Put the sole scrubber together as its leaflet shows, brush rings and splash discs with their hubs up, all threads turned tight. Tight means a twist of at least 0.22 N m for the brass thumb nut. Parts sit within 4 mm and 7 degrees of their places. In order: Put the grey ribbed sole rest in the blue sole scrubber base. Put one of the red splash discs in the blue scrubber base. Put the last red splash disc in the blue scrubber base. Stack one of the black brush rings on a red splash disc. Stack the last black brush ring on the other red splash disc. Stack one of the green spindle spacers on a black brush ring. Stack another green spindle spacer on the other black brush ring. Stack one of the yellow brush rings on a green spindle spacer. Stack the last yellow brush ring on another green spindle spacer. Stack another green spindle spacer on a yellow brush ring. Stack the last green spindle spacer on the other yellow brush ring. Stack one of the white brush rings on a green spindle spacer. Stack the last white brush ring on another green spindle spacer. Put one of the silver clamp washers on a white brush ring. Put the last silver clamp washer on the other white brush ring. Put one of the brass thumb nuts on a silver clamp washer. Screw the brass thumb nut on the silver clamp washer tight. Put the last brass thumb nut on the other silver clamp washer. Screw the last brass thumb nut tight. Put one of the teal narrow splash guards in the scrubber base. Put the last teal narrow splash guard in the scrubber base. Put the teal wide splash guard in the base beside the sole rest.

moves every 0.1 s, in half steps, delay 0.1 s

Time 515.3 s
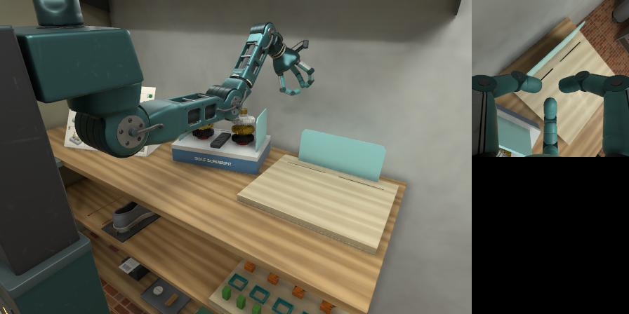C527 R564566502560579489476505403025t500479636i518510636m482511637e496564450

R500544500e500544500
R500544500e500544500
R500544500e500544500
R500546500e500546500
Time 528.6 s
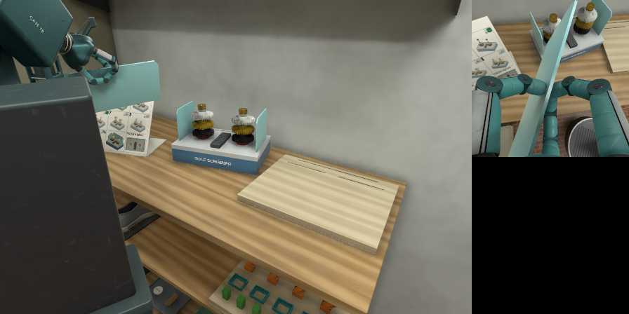C527 R405545474549566557546536419001t500486636i504502637m493504637e384579424

Rt500511494i481489479 B490499550
B491499544
R502500500 B492499537
B494499529
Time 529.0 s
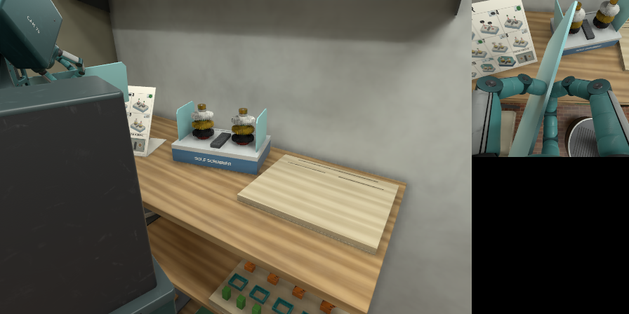C527 R387545465540566564558536427001t500486636i504502637m493504637e374579413

R502498500 B496499522
R502498502 B497499515
R502500502 B499499508
B503499503
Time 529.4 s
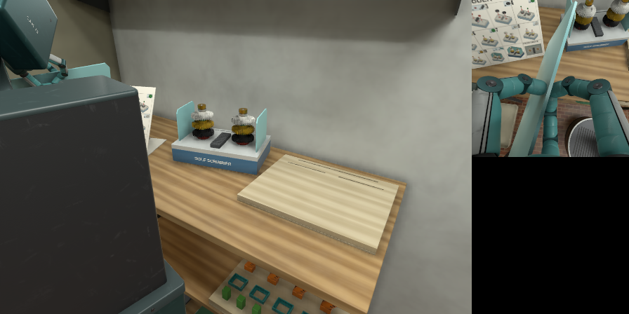C527 R380545460536566566562536431001t500486636i504502637m493504637e371579409

B513499501
B526499501
Ri483490483 B538500504
B547500506
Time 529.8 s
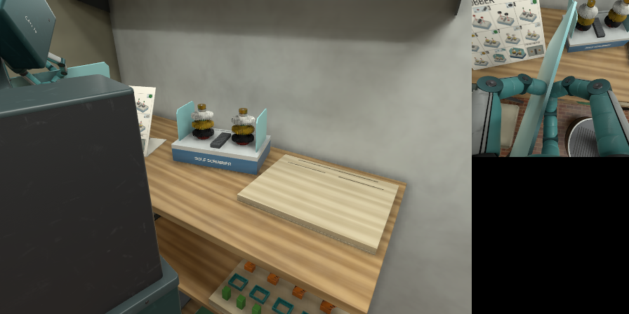C527 R377544466536565566562536430001t500486636i504503637m493504637e365579417

B555500504
B560500503
B562500503
B561500503
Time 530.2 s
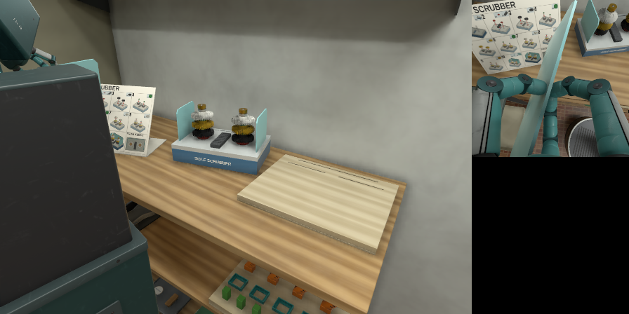C527 R359545485536566566562536430001t500486637i504503637m493504637e347579436

R500498500 B558501503
B553501503
B545501501
B534500500
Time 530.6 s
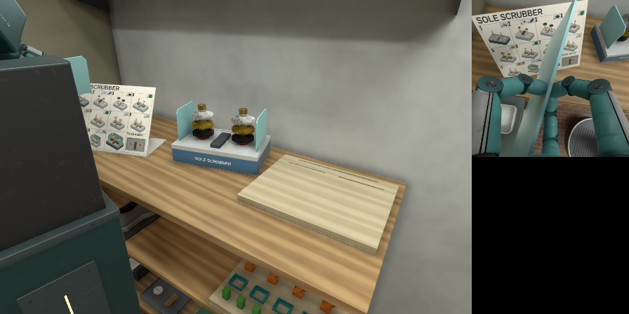C527 R341545503536566566562536431001t500486637i504503637m493504637e331579453

B522500499
B509501500
B502500495
B502500484
